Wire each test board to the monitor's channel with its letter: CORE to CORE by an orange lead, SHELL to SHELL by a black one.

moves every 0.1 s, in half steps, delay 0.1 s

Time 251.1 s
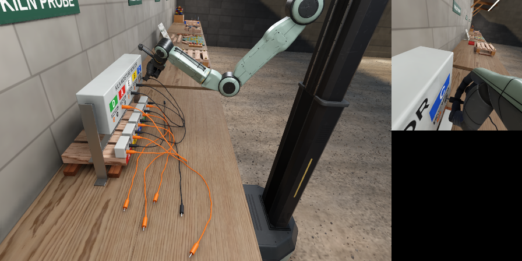C533 R441603532453588500506503600000t523541629i527567631m508554576r487552567e548588490

R494500496t503522488i501479485
Rt505524486i505477484
Rt505525485i506476483
R494500500
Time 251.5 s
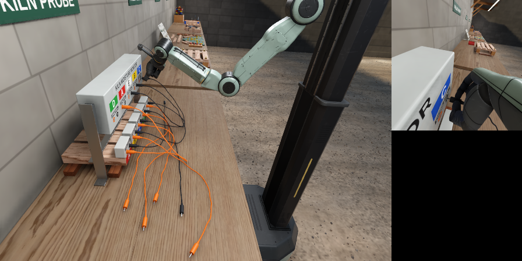C533 R441603532453588500506503600000t522542628i525567631m508554576r487552568e548588490

R492500500
R490500500
R490500500
R492500500
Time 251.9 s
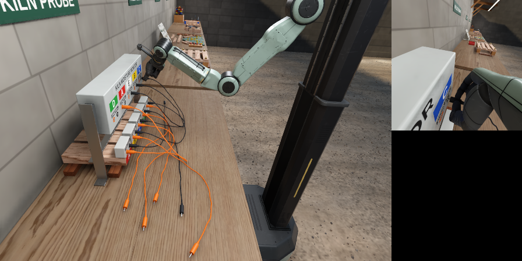C533 R440603532453588500506503600000t522542628i525567631m508554576r487552568e547587490

hold
hold
hold
R492500500t503513493i503487492
Rt500499500i500499500
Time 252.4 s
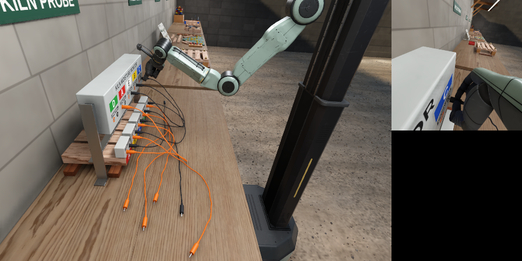C533 R440603532453588500506503600000t522542628i524567631m508554576r487552568e547587490

R492502500i499500500
R494502498t500499500i498501500
R510506498t500499500i499501500
R526506499t501505499i501495498m500498513r500496512
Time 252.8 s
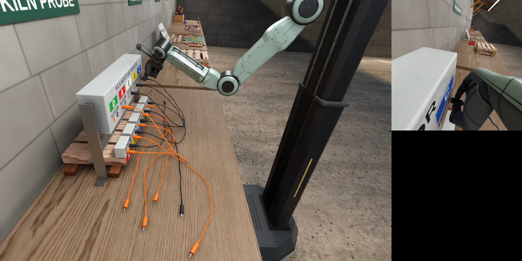C533 R439603532453588500506503600002t522540628i524568632m508554576r487552568e547587490

R532508499t502513495i502487493m500498511r500497509
R528506501t503521490i504480487m500500505r500499504
R516506500t503522488i505479486m500500496r500500497
Ri504481487m500500496r500500497
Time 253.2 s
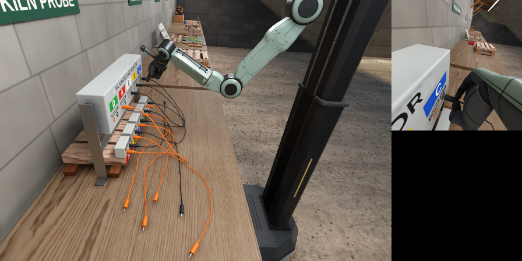C533 R444605532453588500506503600000t523543628i525565630m508552586r487549576e551590490

R498498500t503520488m500500496r500500497
Rt502517491i503485491m500500496r500501497
R492496500t502513494i502488494r500501497
R488496498t502512494i502489494m500500497r500501497
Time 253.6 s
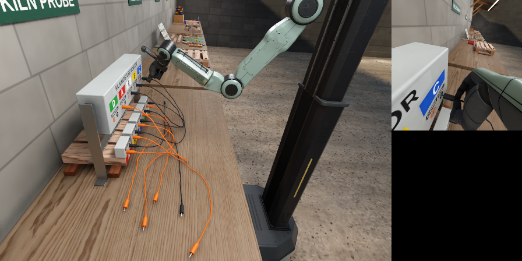C533 R445605532453588500506503600000t522545628i525564630m508552580r487549572e551590490

R484496496i502487493m500501497r500501497
R480498491t502515492i501485491
R476498491t503517491i502483490m500502498r500501498
R474500491500498500500t504519489i504482488
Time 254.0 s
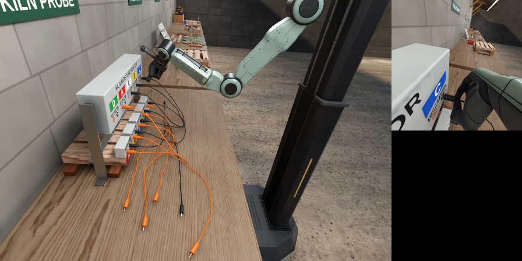C533 R444605532453588500507503600000t521545628i525565630m508553576r487551568e550589490

R476502491t505521488i505480487m500501500
R474500491t505520488
R472498491
hold
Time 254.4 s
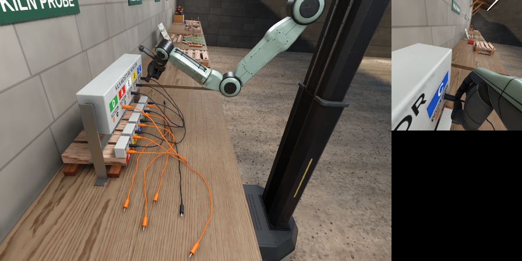C533 R442605532453588500507504600000t520546628i525565630m508554575r487551567e549588490

hold
R480498493t505517490i504482489m500499501r500500501
R486498496t504507496i502493495m500498504r500498505
R494498498t502495500i499507499m500500507r500497508
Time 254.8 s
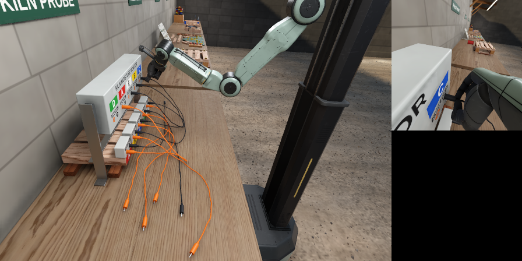C533 R442605532453588500507504600000t520546628i525565630m508554576r487551567e549588490

R500498498t502490502i498512501m500499508r500499507
R502494500t502489502i498512501m500500507r500499507
R506494500t501493501i499509501m500501504r500500506
R508492502t500498500i500502500m500500505r500499504
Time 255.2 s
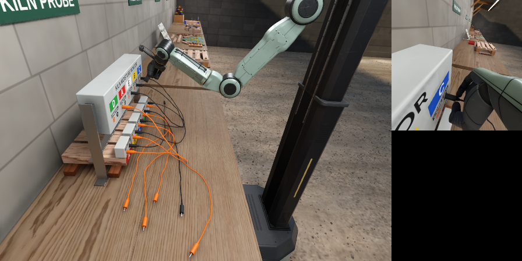C533 R442604531453588500506503600008t522537629i524575631m508553584r487549576e550589490

R510490500i500499500
R516488490500498500500
R523486477500496500500t500501500
R531490453500492500500i500499500
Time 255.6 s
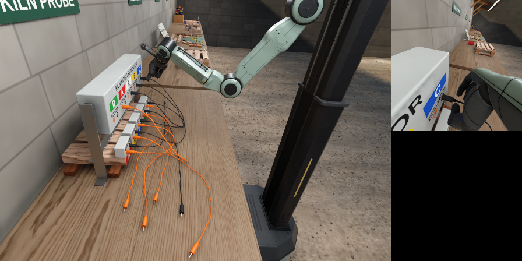C533 R445602531453588499505503600011t522535629i523577631m508553589r487548580e551590489

R538494433500490500500
R542500419500488500500
R542506409500484500500
R542512405500484500500
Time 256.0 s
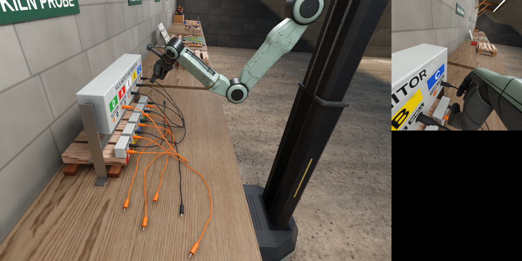C533 R453601517453588496498503600009t522536629i523577631m508553589r487548580e558594484

R543512405500484500500
R543514405500484500500
R543516405498484500500
R540518405498484500500
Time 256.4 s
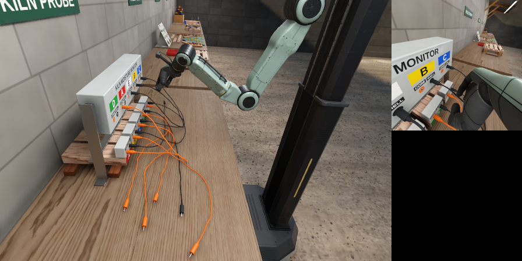C533 R462603496453588491486502599009t522536629i523577631m508553589r487548580e570600478

R538518407500484500500
R538520407500484500500
R539522405498484498500
R538524405498484500500
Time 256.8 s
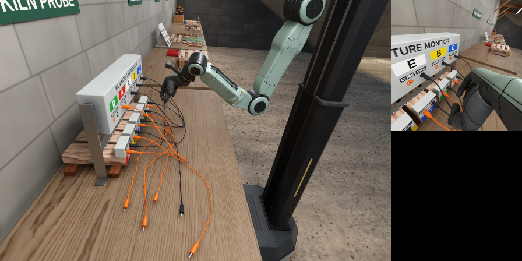C533 R471607475454588486474502597009t522536629i523577631m508553589r487548580e580603474

R539524405500484500500
R538526405500484500500
R537526405498484500500
R534528407498482500500
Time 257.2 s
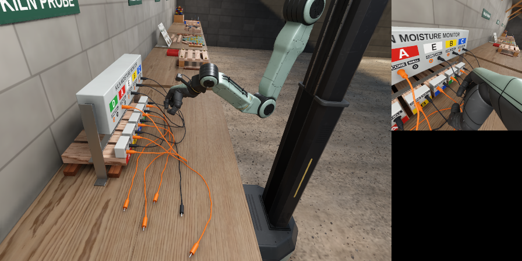C533 R480612454456588481464501593009t522536629i523577631m508553589r487548580e587604472

R534528407498482500500
R535528405498484498500
R535528405500484498500
R534528407500484500500
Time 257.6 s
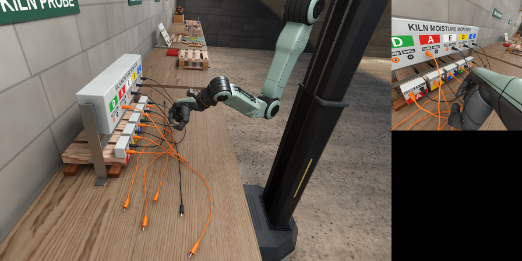C533 R488618433458588476453502588009t522536629i523577631m508553589r487548580e591605470

R532530407498484500500
R533530405498484500500
R530530407498484500500
R530530407500482500500
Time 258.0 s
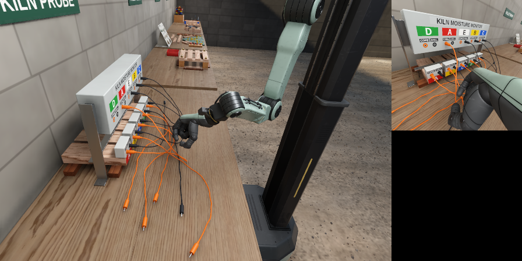C533 R495625412461588472443501582009t522536629i523577631m508553589r487548580e592604466

R530530407500482500500
R531528405498484500500
R528528407498484500500
R528528407500484500500
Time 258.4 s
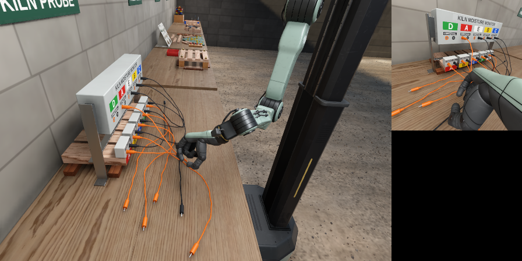C533 R502632391464587467433500574009t522536629i523577631m508553589r487548580e592603459

R528528407500484498500
R528526407498484498500
R527526405498484500500
R527526405500484500500
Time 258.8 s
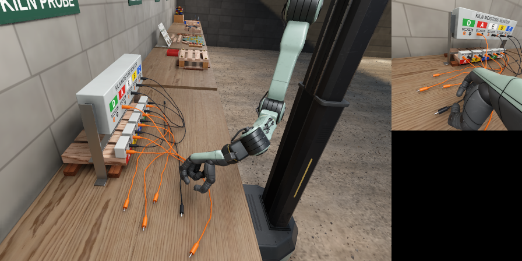C533 R509638369468588464425500566009t522536629i523577631m508553589r487548580e591600449

R527526405500484500500
R524524413498484500500
R520520424498486500500
R513512446500490500500
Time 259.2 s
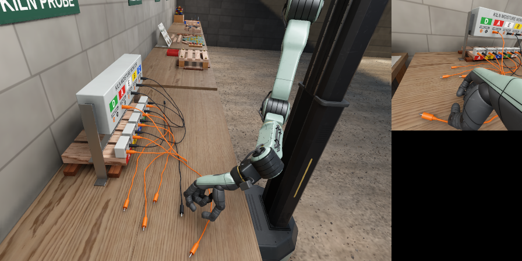C533 R515644348472588460418500557009t522536629i523577631m508553589r487548580e589595437

R509506468500494498500
R504502486
R500500496498498500500
hold
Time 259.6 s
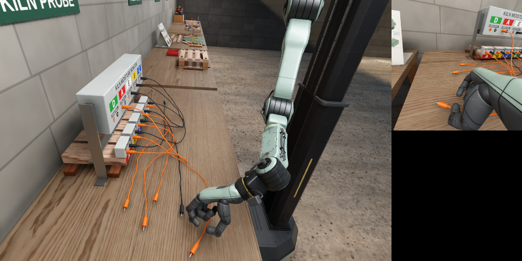C533 R517646340475588459415500553009t522536629i523577631m508553589r487548580e589591431

hold
hold
hold
hold
R494510494
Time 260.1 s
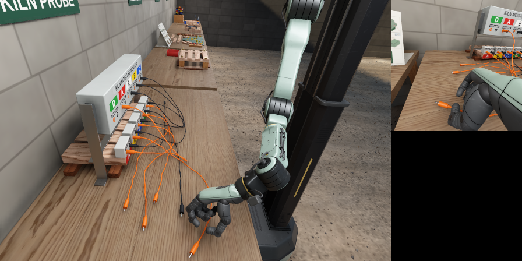C533 R517646340475587458415500552009t522536629i523577631m508553589r487548580e589592432

R488522484
R483532472500498500500
R479542467500496500500
R483540474
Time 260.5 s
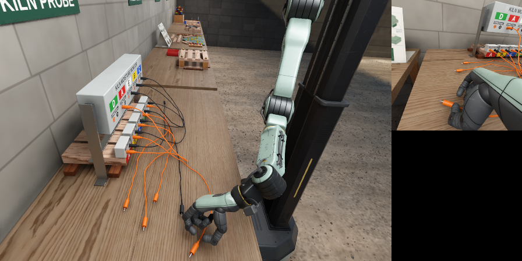C533 R514652335475587458414500551009t522536629i523577631m508553589r487548580e587588427

R492532486500498500500i500498500
R498522496t500504500i501495500
R500514500i501495500
Ri501495500
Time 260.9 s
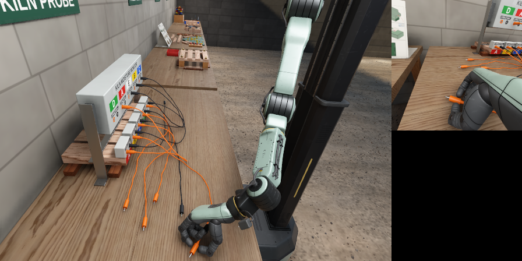C533 R512658332476587458413500550006t522538629i524574631m508553589r487548580e584583421

Ri500495500
Rt499502500i500495500
Rt500499500i500499500
Rt500503498i501496497m500500499r500500499
